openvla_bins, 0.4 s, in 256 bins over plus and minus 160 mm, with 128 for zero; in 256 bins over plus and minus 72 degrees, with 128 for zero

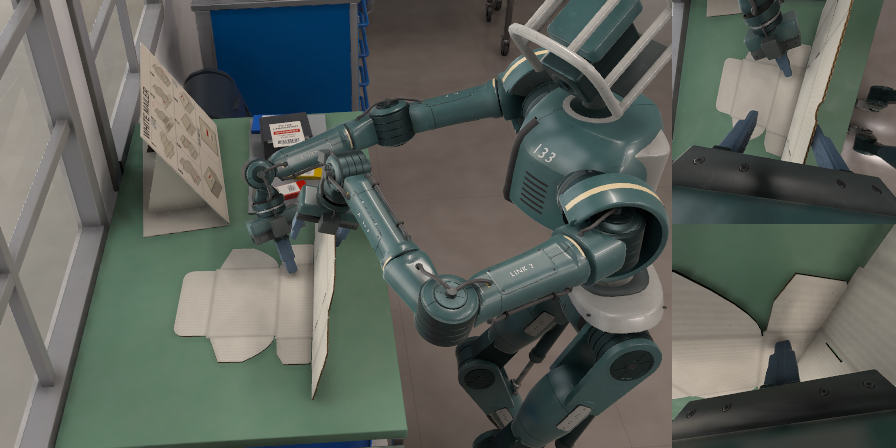R -94 89 1746, 32 93 21, 90 -36 24, 0. L -36 21 1542, -27 53 81, 96 17 20, 71. Base. Camera 2044, -3 -77 -64

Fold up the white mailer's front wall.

128 128 128 128 128 128 0 194 151 152 121 120 135 195 128 128 128
